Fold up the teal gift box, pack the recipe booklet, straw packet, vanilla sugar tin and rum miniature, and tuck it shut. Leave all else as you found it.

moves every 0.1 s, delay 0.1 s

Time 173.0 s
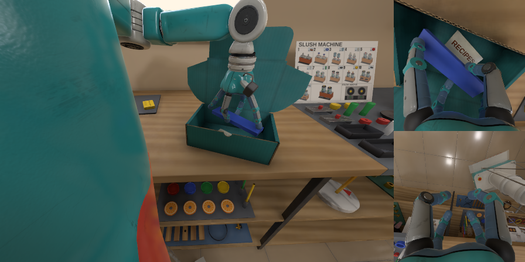C535 R597540206500600500418500557046t500471623i529500623m500530623r470500623e603492134 L529553332500600500430500429034t500523623i580500620m500476623r416500618e461498355 E560535

L499528501
L499523501
L500515500
L499511499
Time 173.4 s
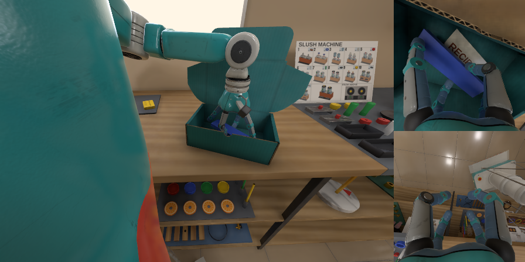C535 R597540206500600500418500557046t500471623i529500623m500530623r470500623e603492134 L529564333500600500429500429034t500523623i580500620m500476623r416500618e461503354 E560535

L499509499
L500506500
hold
hold
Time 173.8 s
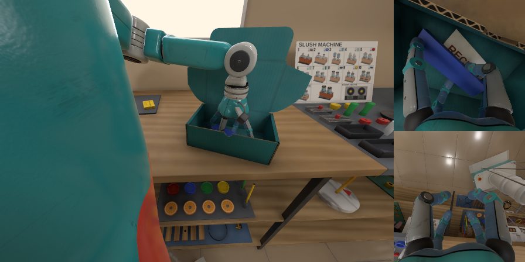C535 R597540206500600500418500557046t500471623i529500623m500530623r470500623e603492134 L530567333500600500429500429034t500523623i580500620m500476623r416500618e461504353 E560535

L499500500t500488495m500518492
Lt500495498i499500500m500508497
L499499500t500501500i500500501m500499500
Lt500502500m500498500
Lt500503500m500497500
Lt500503500i500500499m500497500
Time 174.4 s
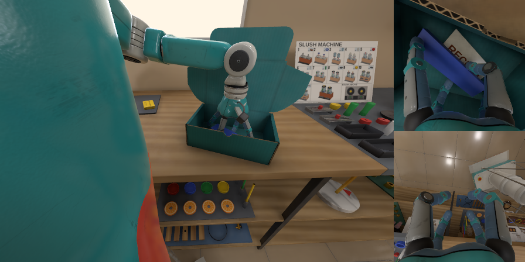C535 R597540206500600500418500557046t500471623i529500623m500530623r470500623e603492134 L529566333500600500429500429040t500526623i581500620m500473623r416500618e461504353 E560535

Lt500506500i502500499m500494500r495500497
Lt500506500i508500494m500495500
Li514500489r491500493
Li510500492r493500495
